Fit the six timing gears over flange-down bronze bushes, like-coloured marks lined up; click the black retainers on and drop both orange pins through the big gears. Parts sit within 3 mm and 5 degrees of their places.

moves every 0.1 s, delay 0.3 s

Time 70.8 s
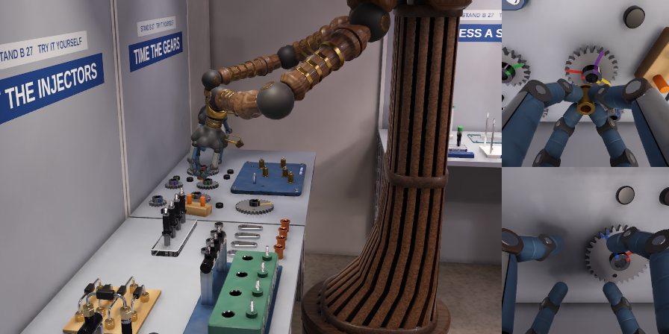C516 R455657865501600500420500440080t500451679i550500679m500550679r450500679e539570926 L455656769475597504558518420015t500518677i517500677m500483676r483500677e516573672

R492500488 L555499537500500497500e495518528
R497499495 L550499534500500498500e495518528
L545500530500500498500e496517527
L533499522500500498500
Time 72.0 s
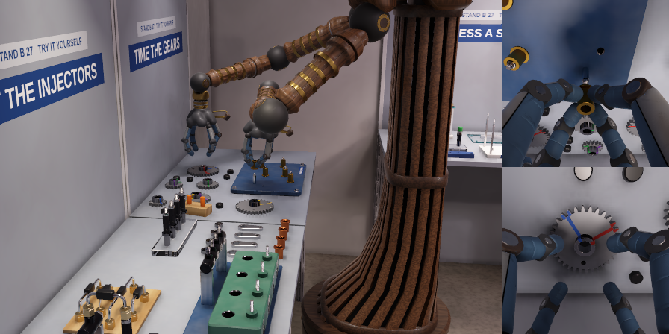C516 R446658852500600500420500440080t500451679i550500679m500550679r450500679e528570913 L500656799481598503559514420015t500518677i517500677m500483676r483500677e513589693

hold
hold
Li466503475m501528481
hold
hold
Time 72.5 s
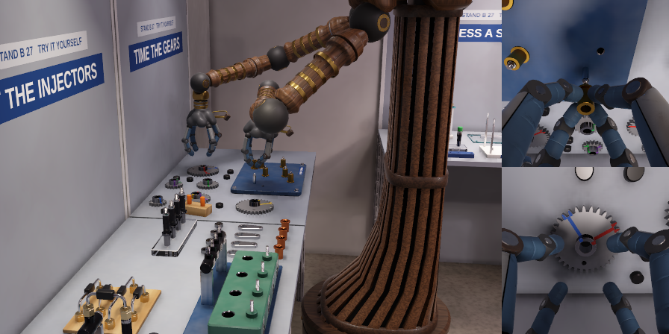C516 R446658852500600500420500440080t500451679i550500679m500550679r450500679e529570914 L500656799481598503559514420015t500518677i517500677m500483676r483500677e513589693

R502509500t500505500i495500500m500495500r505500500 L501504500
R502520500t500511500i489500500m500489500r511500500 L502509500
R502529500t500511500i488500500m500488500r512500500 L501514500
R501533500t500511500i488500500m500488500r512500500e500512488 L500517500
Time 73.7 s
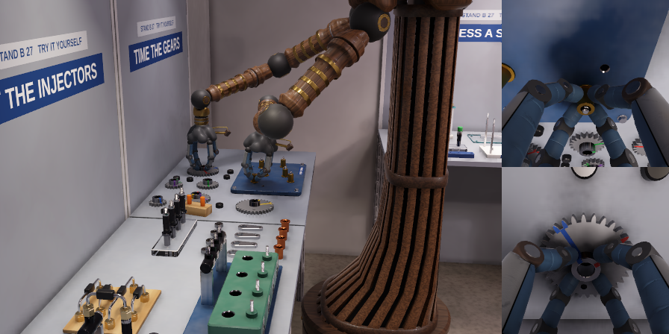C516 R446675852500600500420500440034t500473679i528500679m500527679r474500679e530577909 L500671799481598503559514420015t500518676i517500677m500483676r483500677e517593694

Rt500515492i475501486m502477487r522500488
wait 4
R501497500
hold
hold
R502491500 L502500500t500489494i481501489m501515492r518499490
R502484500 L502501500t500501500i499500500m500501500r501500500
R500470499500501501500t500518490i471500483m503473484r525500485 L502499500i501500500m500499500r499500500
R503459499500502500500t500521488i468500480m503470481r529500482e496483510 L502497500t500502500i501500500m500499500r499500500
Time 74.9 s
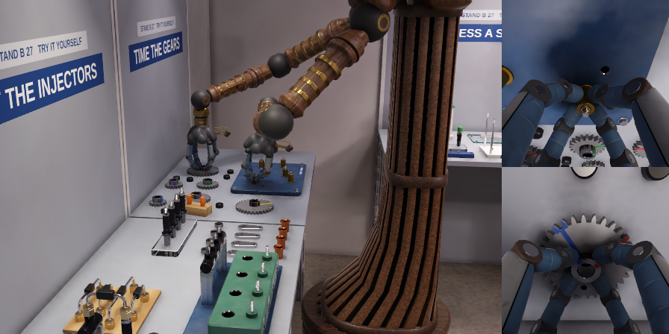C516 R446675852500600500420500440032t500475677i527500678m499526678r475500677e530577908 L500671799481598503559514420015t500518677i517500677m500483676r483500677e517593694

R514453500500504500500t500523486i465501477m503466478r532500479e501484516 L502491500t500501499i502500499m500499499r499500499
R527459501500505500500r531500480e510491521 L500482499500500500500t500502499i502500499m500498499r498500499
R540475501500505500500e518500522 L495468495500500499500t500510500i511500500m500489500r489500499e489485497
R547489501500505499500e523507521 L486460490499500498500t500516502i516500502m500483502r483500501
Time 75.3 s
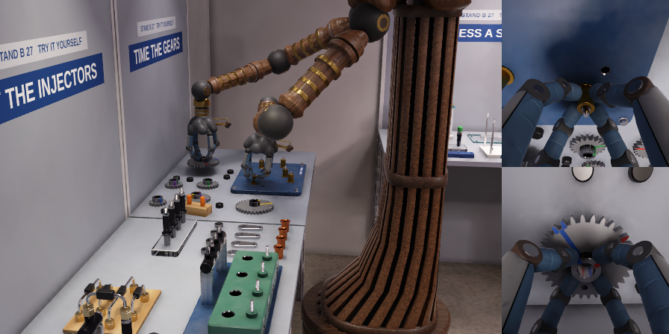C516 R447663852500600500418500442031t500475677i527499678m500526677r476500677e530573912 L500671799481598503559514420020t500520677i520500678m500481677r480500678e517593694

R550495500500505499500e525509520 L468471480499500497500t500520502i521500502m500479502r479500502
R550497501500505499500e526510519 L451488469499500496500t500520502i521500502m500479502r479500502
R550498500500505499500e527511517 L444498463499500495500t500514501i516500501m500484501r485500501
R550497499500506499500e527510515 L444501463499500494500i510500500
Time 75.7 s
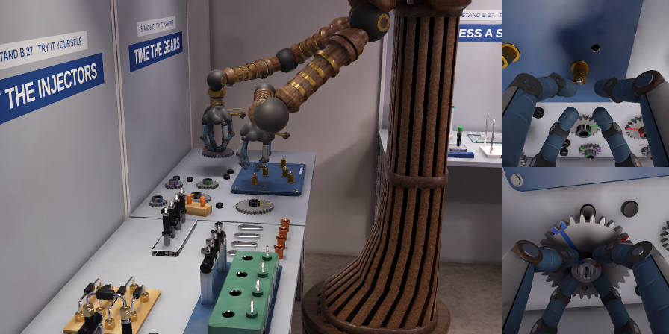C516 R465655853499600500414499449031t500475677i527499678m500526677r476500677e539573923 L496657797483599503559512420043t500532678i531500678m500470677r469500677e514588691

R550496500500506499500e527509514 L444502463500500495500r496500500
R550497501500505499500e528509513 L445502464500500496500r498500500
R547497500500505499500e526508512 L449501467499500496500
R541497500500505499500e522506509 L455500471499500496500
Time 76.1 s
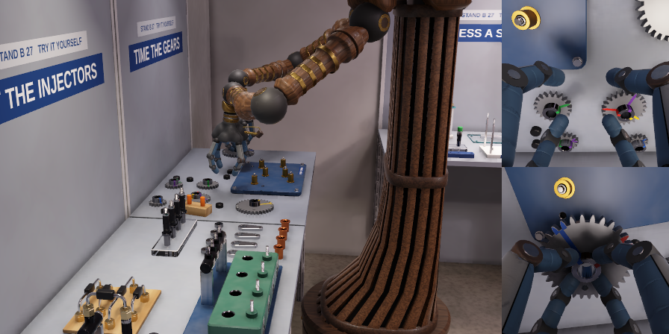C516 R486655853499600500410499456031t500475677i527499678m500526677r476500677e552578932 L471657781492600501559506420078t500549679i549500679m500451679r452500679e512579683

R529497500500504499500e516504506 L468501479499499497500
R518496500e509502503 L481500486499499498500
R509496499500501499500e502501501 L492500494
Re498500500
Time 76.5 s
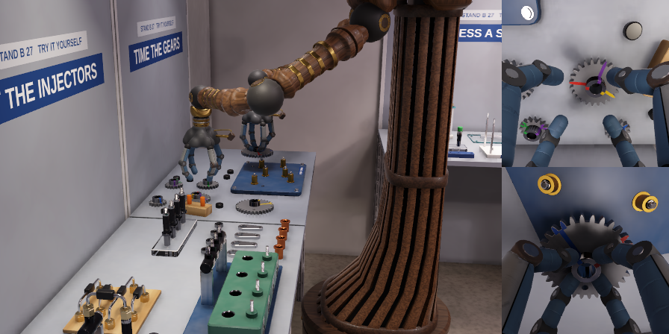C516 R505655853499600500407499463031t500475677i527499678m500526677r476500677e565582938 L450658767499600501560501420079t500549679i550500679m500451679r450500679e509572681

hold
hold
Ri464502477r530499481
hold
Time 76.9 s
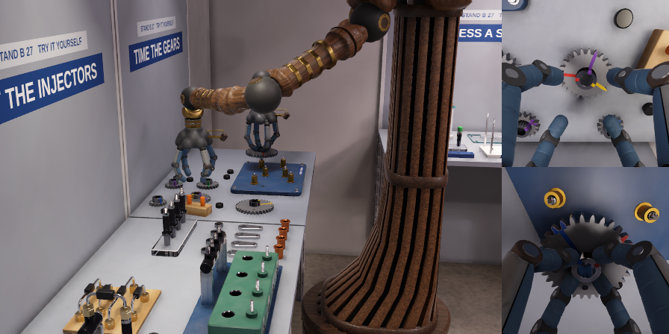C516 R508655853500600500406500465031t500475677i527499678m500526677r476500677e568583939 L446658765501600500560500420079t500549679i550500679m500451679r450500679e508571682

R501497500
hold
hold
R501496499
hold
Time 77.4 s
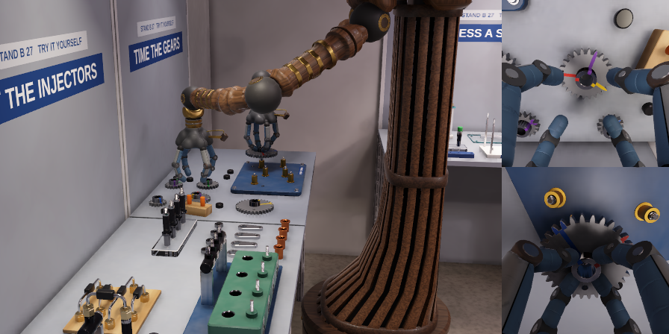C516 R508656853500600500406500465031t500475677i527499678m500526677r476500677e568583938 L446658765500600500560500420079t500549679i550500679m500451679r450500679e508571682

hold
R501500500500502500500 L501509499t500494500i494500500m500505500r506500500
R501505500500503500500 L501520499t500488500i489500500m500511500r511500500
R501509500 L502529499t500487500i488500500m500512500r512500500
R501512500 L501533499t500487500i488500500m500512500r512500500
R502513500 L501528499500500501500t500487500i488500500m500512500r512500500
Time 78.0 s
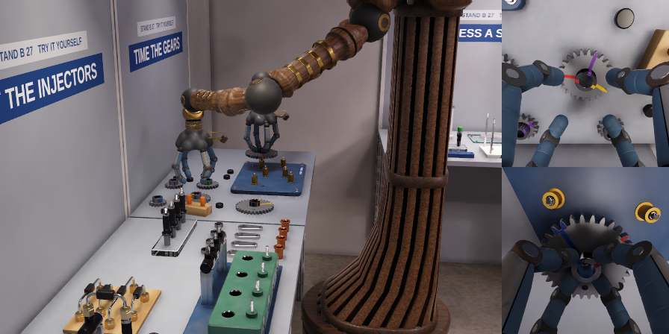C516 R508657853500600500406500466031t500475677i527499678m500526677r476500677e568583938 L447661765501600500560499420075t500547679i548500679m500452679r453500679e508571682

R502512500 L501518499t500487500i488500500m500512500r513500500
R501510499 L502508500t500494500i488500500m500512500r512500500
R501507500e499502498 Lt500499500i494500500m500506500r506500500
R501505500e499501499 Lt500500499i495500499
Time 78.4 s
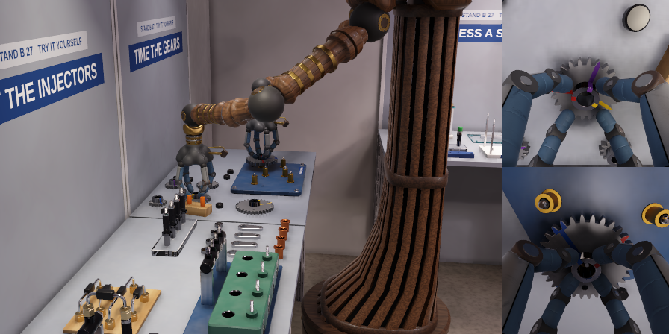C516 R508665853500600501406500467031t500475677i527499678m500526677r476500677e569586937 L446674765500600500560500420043t500530679i533500679m500467679r467500679e510578685

R501502500e499500499 Lt500488494i487500493m500513493r514500493
R501499499e498500499 Lt500479490i476500486m500524486r525499486
Rt501523486i464503476r529498482e498499500 Lt500476487i470500482m500529482r531499481
hold
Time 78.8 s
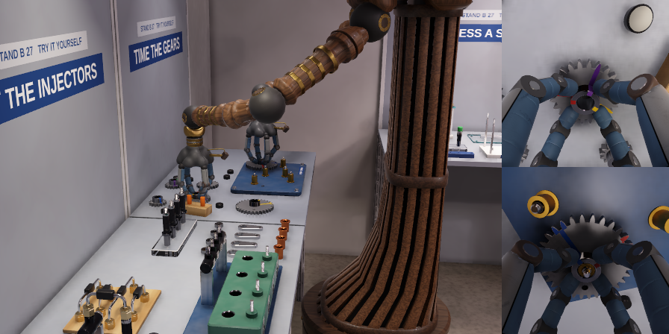C516 R508669853500600500406500467031t500475677i527499678m500526677r476500677e570588936 L447675765500600500560500420035t500527680i527500680m500473680r473501680e510579686

Lt500479488i472501483r529501482
R500499500t501517490i472502483m502473484r523499487 L501498500t500479489r528501483
Rt500506497i490501495m501490495r508500496 L501493500
R501499500t500499500i501500500m500501500r500501500 L501485499
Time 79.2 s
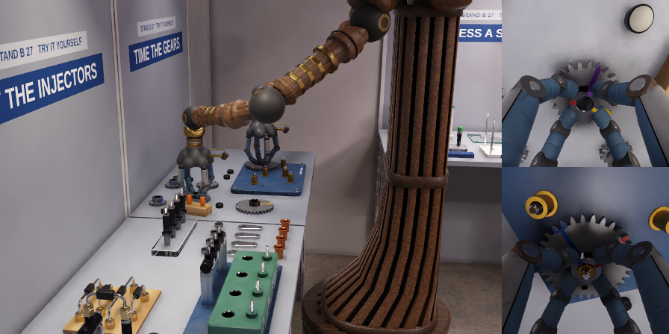C516 R508670853500600500406500467031t500475677i527500678m500526677r476500677e570588936 L447675765500600500560500420031t500524679i525500678m500474678r475500679e510579686

Rt500499500i501500500m500501500r499500500 L500470499e494486494
R502498500t500499500i502500500m500502500r499500500 L503460502500498500500t500480489i473500484m500527484r527501484e493482493
R502494500t500498500i502500500m500502500r498500500 L512457510500496500500e494487496
R501490500t500494500i505500500m500506500r494500500 L523463521500495500500t500481489i474500485m499526485r526501485e496494501
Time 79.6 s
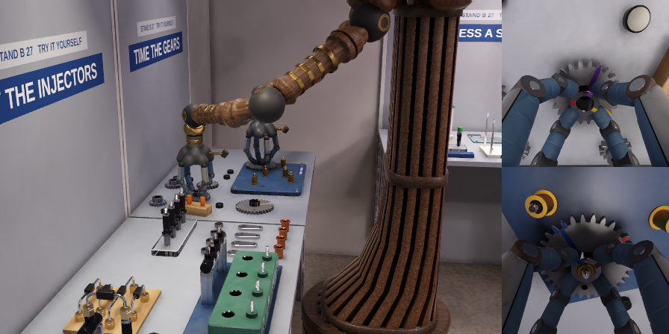C516 R508670853500600500406500467035t500473678i528500678m500527678r474500678e570588936 L447671765500600500560500420031t500525679i525500678m500474678r475500678e510578685

R501482500t500487500i511500500m500513500r486500500 L532478529500495500500i475500485m499525485e497502507
R499475501500499500500t500483501i516500501m500517501r482500501 L537491534500495500500r525502485e497508513
R492474505500493500500t500484501i516500501m500516501r482500501 L539497535500495499500t500481490e497511516
R483477508500485500500 L539498535500495499500e498513518
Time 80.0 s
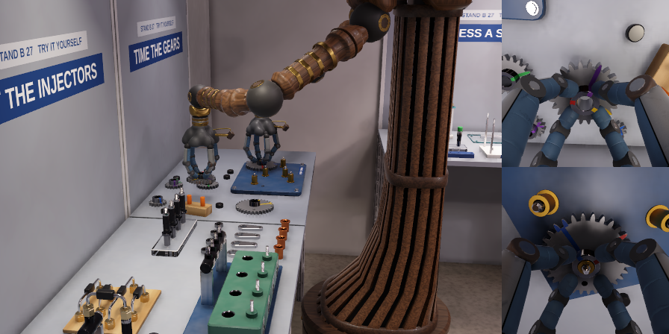C516 R508667853500600500406500467043t500469678i532500678m500531678r470500678e570587936 L453656771499600500565500424031t500525679i526500678m500474678r475500679e509573682

R476485511500473500500m500506500 L538498535500495500500i474500485m500526485r526502485e498513520
R471492512500463500500t500498500 L539498534500494500500e498513522
R469496513500459500500 L538497534501494500500e498513523
R470498514500458500500 L538497534501495499500e498514525
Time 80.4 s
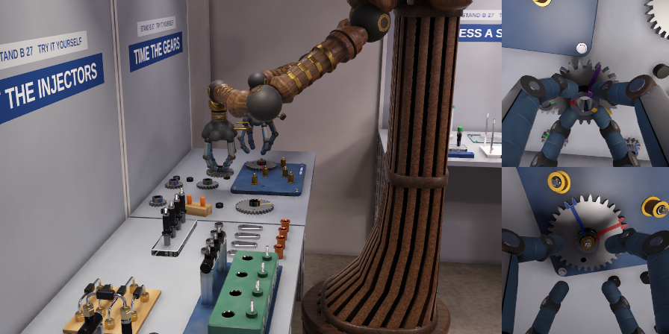C516 R503656856500600500412500452077t500451679i548500679m500548679r452500679e565580939 L470656786500600500571500429031t500525679i526500678m500474678r475500679e508578688

R471499514500458500500 L538497533500495499500e498514527
R471499513499459500500 L538497533500495500500e498513528
R471499512499460501500 L537497533501495500500e499513529
R471499513500460501500 L537497532501495500500e500513530
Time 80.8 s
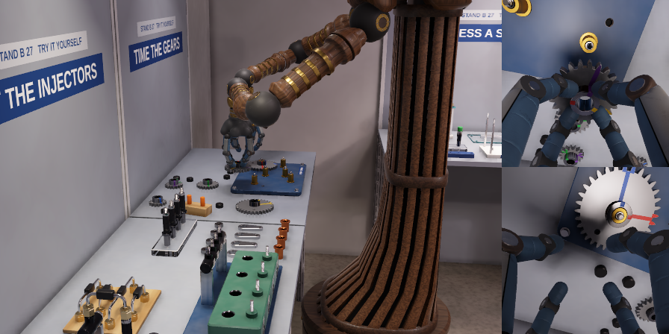C516 R489655862500600500458501409080t500450679i549500679m500550679r450500679e554566941 L486656801500600500576500436031t500525679i526500678m500474678r475500679e508584698

R472498512500459501500 L535497531500495500500i475501486m499525486e501512531
R474498511500459501500 L532497528500495500500e502511530
R481499508500467501500 L525498521501496500500e502508522
R489499504500478501500 L516498512501497500500
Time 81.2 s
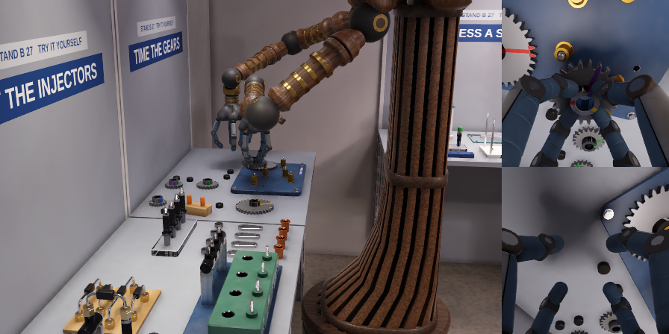C516 R475656868500600500519500402080t500450679i549500679m500550679r450500679e546555940 L502656816500600500581500442031t500525679i526500678m500474678r475500679e507590711

R496499501500488501500 L508497505
hold
R501498500501500500500
Lr525502486
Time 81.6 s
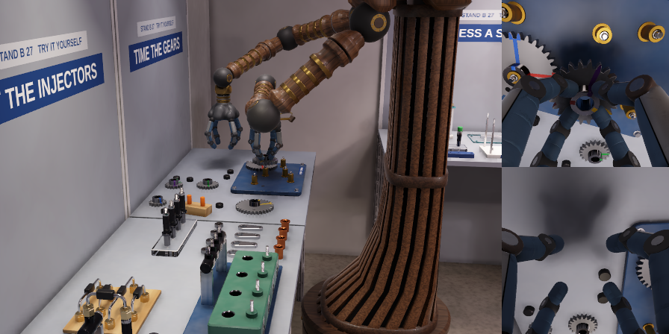C516 R468656871500600499559499419080t500450679i549500679m500550679r450500679e541550937 L511656825500600500585500447031t500525679i526500679m500474678r475500679e508594721

R501499499
L500500499500498500500
L500504499500496500500
L500510499
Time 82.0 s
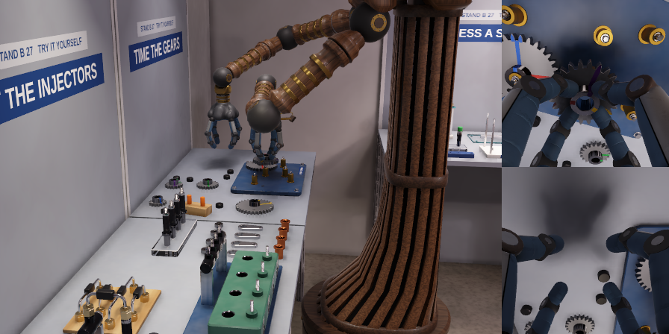C516 R468655871500600500560500420080t500450679i549500679m500550679r450500679e541549937 L512656825500600500585500447031t500525679i526500679m500474678r475500679e509595721

L500513499
L501514499
L502514499
L501513499
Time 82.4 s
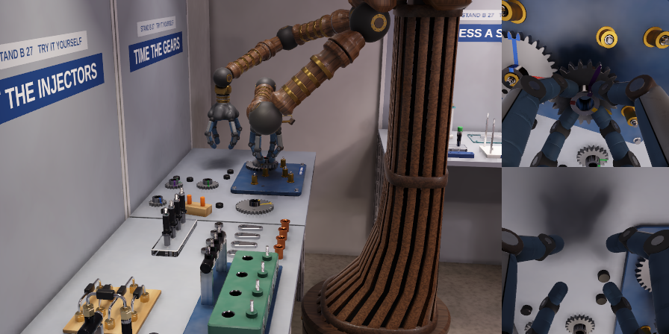C516 R468655871500600500560500420080t500450679i549500679m500550679r450500679e541549937 L511660825500600500586500450031t500525679i526500679m500474678r475500679e510596721

L501510499e501501500
L501506499e500499500
L501504499
L501501498
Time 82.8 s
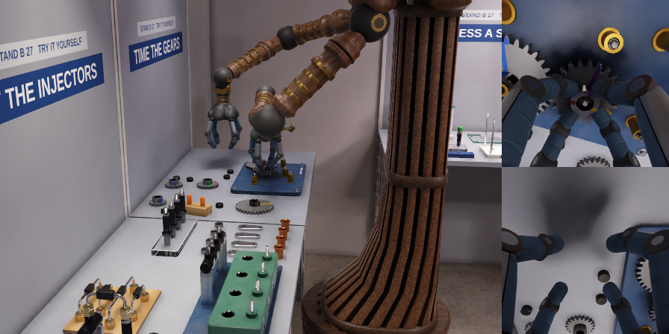C516 R468655871500600500560500420080t500450679i549500679m500550679r450500679e541549937 L511667825500600500586500450031t500525679i526500679m500474678r475500679e512599721

hold
hold
hold
hold
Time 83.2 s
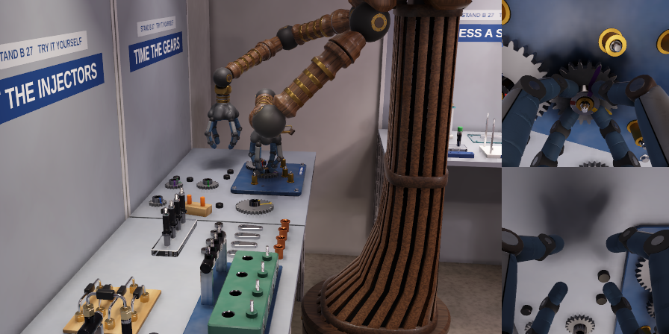C516 R468655871500600500560500420080t500450679i549500679m500550679r450500679e541549937 L511670825500600500586500450031t500525679i525500679m500474678r475500679e513599721

L500500499t500487494i482501491m499518491r518502491
Lt500496499i495500498m500505498r505501498
Lt500501500i501500500m500499500r499500500
L501498499t500501500i501500500m500499500r499500500
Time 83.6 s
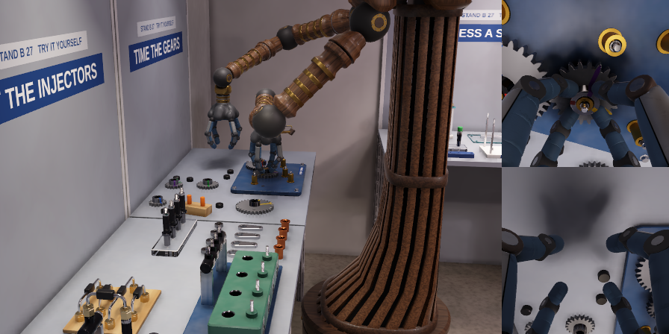C516 R468655871500600500560500420080t500450679i549500679m500550679r450500679e541549937 L511670825500600500586500450031t500525679i525500678m500474678r475500679e513599721

L501492499t500502499i502500499m500499499r498500499
L500483499t500502499i502500499m500498499r498500499
L493471496500501500500t500507499i506500499m500494499r494500499
L483465493500503500500t500512500i511500500m500489500r489500500e484482496
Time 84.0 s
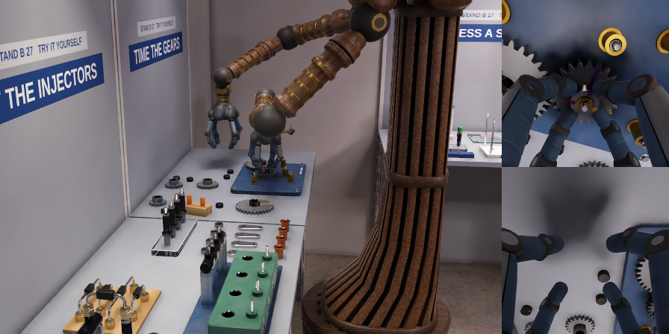C516 R468655871500600500560500420080t500450679i549500679m500550679r450500679e541549937 L511669825500600500586500450035t500527680i528500679m500472679r473500679e513599721

L465475486500505500500t500515501i516500501m500484501r485500501e483478489
L450489481500506500500t500517501i518500501m500482501r482500501e485478484
L443498478500507500500t500512500i513500500m500488500e488479484
L442501477500508500500i507500500m500493500r492500500e489481487
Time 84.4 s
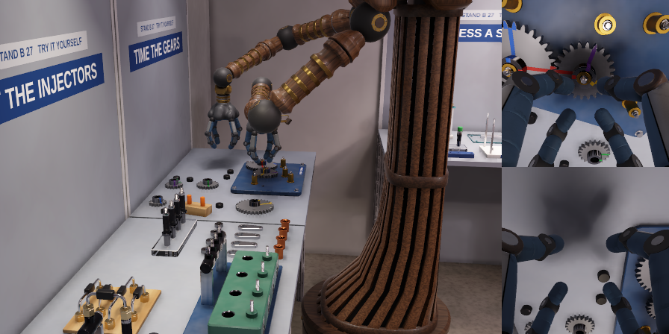C516 R468655871500600500560500420080t500450679i549500679m500550679r450500679e541549937 L506657823499600500585501447051t500536679i535500678m500465678r466500678e509595720

R501499499 L442501478500508500500e489481490
L443500478500508500500e490482493
L442500478500508501500e490482496
L443501478500507501500e490483499
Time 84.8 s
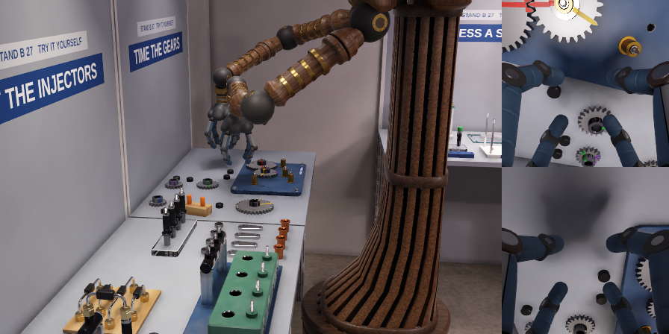C516 R468656871500600500560500420080t500450679i549500679m500550679r450500679e541549937 L480656814500600500578500438079t500550679i549500679m500451679r451500679e504585713

L443501478500507501500e489483503
L443501478500508501500e489484507
L448500480500508501500e490486510
L454500483501507501500e491488512
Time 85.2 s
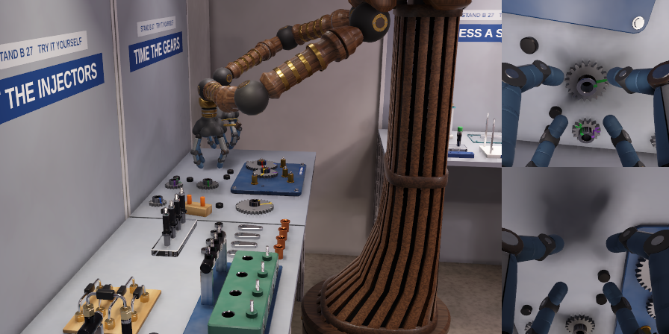C516 R468656871500600500560500420080t500450679i549500679m500550679r450500679e541549937 L454657804501600500570499429080t500550679i550500679m500450679r450500679e499578710

L467500487500505501500
L481499492500503501500
L493499496
hold
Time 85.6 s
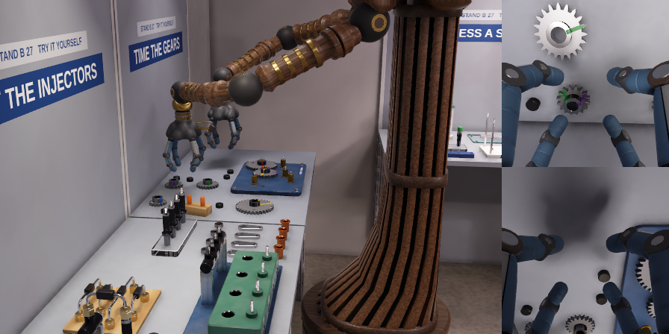C516 R468655871500600500560500420080t500450679i549500679m500550679r450500679e541549937 L432658796501600500562499421080t500550679i550500679m500450679r450500679e495571713

L501500500500500501500
L501500500
L501501500
L502508499
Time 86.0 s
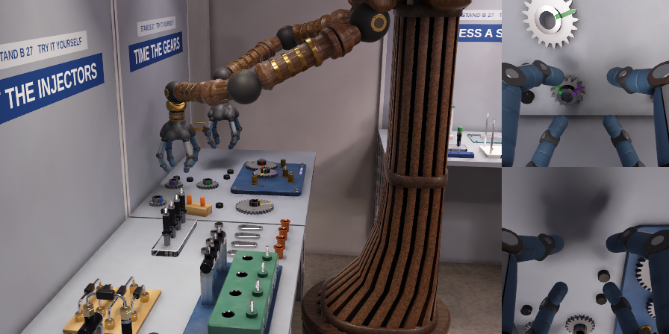C516 R468655871500600500560500420080t500450679i549500679m500550679r450500679e541549937 L428658795501600500560500420080t500550679i550500679m500450679r450500679e494570715

L502517499
L501525500
L501528499500501501500
L501524500e502508511
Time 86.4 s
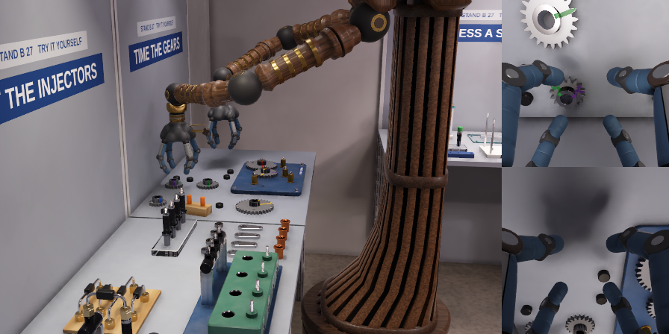C516 R468655871500600500560500420080t500450679i549500679m500550679r450500679e541549937 L428661795500600500560500420080t500550679i550500679m500450679r450500679e494570715

L501516499e500503509
L504507498
L507501498
L508499498
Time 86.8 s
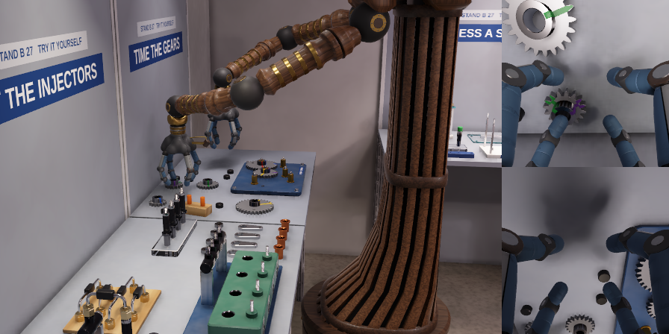C516 R468656871500600500560500420080t500450679i549500679m500550679r450500679e541549937 L428672795500600500559500419080t500550679i550500679m500450679r450500679e496575719

L508497498
L506490499m502501500
L503484500500499500500m502502500
L500485502500493500500
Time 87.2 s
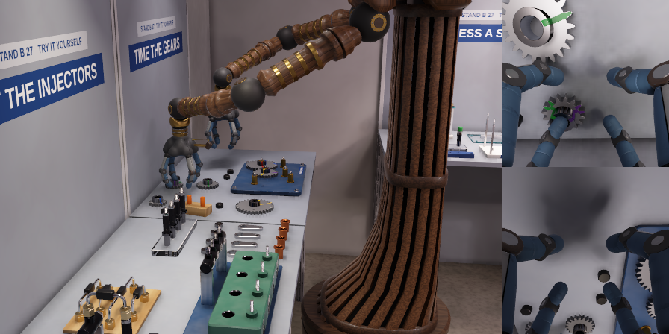C516 R468655871500600500560500420080t500450679i549500679m500550679r450500679e541549937 L430673795499600500559500420082t500550679i550500679m498449679r450500679e497576717

L498490504500486499500
L498491507500478499500
L497489509500472500500e497499513
L497487510500470501500e496498513
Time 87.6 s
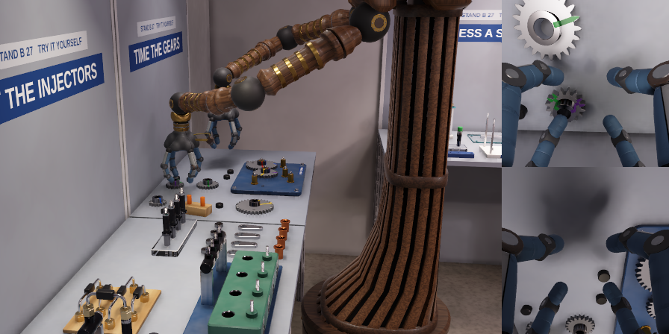C516 R468655871500600500560500420080t500450679i549500679m500550679r450500679e541549937 L431667795499600500565500424080t500550679i550500679m500450679r450500679e496575715

L497487510500469500500e498499514
L497487510500469500500e499500515
L497488509500470500500e498499515
L497490507500476500500e498499512
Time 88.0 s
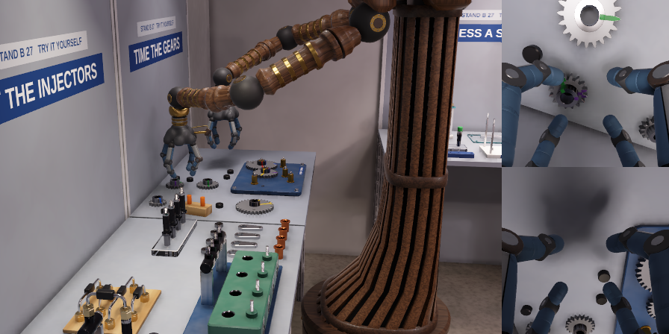C516 R468656871500600500560500420080t500450679i549500679m500550679r450500679e541549937 L429663800500600500591500458080t500550679i550500679m500451679r450500679e495575719

L499493505500483501500e498499510
L500496503500491501500
hold
hold
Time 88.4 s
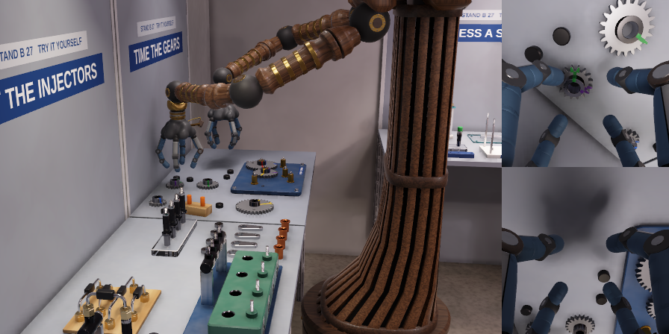C516 R468656871500600500560500420080t500450679i549500679m500550679r450500679e541549937 L428658804500600500600500497080t500550679i550500679m500451679r450500679e495575724

hold
L501499499500505501500
L500499499500512502500
L499499499500521503500
L499499499500527504500
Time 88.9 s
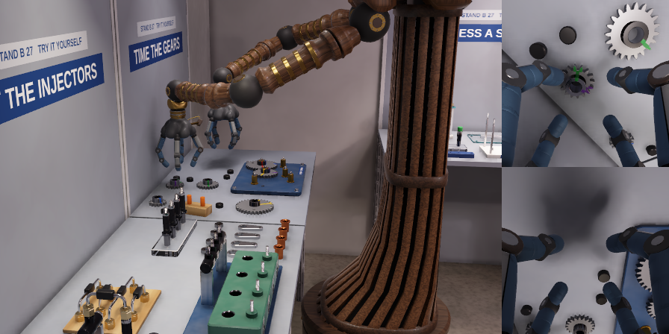C516 R468655871500600500560500420080t500450679i549500679m500550679r450500679e541549937 L427658804500600500600500503080t500550679i550500679m500451679r450500679e495575725

L499499499500523504500
L500499499500515503500e497495499
L500499499500507501500
hold
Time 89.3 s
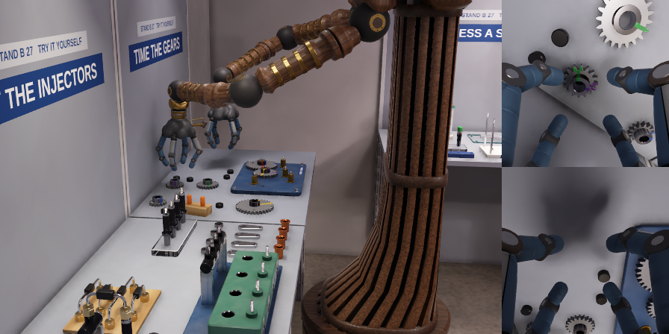C516 R468655871500600500560500420080t500450679i549500679m500550679r450500679e541549937 L427658804495600500596505474080t500550679i550500679m500451679r450500679e495574722

L502500499500500500500
L502500499
L501501499t500497500i497500500m500503500r503500500
L499508499t500492500i492500500m500509500r509500500
